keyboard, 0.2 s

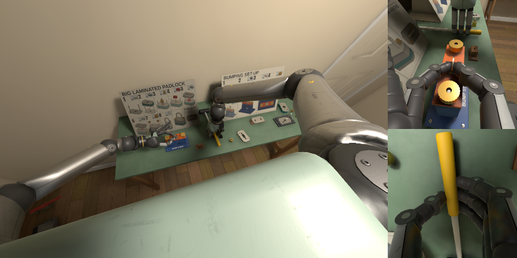R 135 724 397, 8 100 -4, -96 6 -25, 12, tips 0 -16 145, 23 13 145, 0 13 147, -23 14 147. L -119 647 342, 89 31 33, 34 3 -94, 0, tips 0 9 144, 23 -89 140, 0 -7 147, -23 -89 140. Base. Head -16 58. Camera 1599, 0 85 52, 100 0 0

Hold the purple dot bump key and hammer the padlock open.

R> a1 f2 i1 e1 l4 x12
